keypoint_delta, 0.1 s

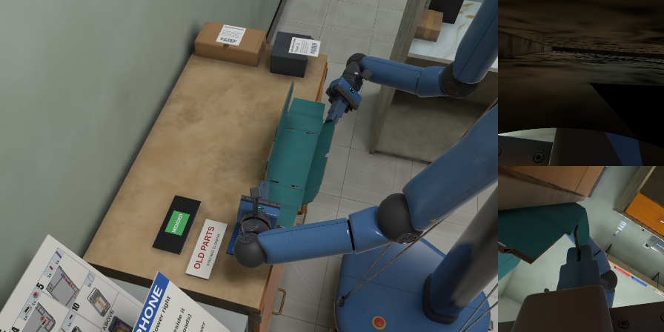R 243 1013 929, -44 12 -89, 71 65 -26, 2. L 42 1004 686, 15 30 94, -98 -11 19, 2. Base. Camera 1040, 0 80 60, 100 -1 0

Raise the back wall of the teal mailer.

R505501495486503510482490507 L505499501494504498486497503 B500500500
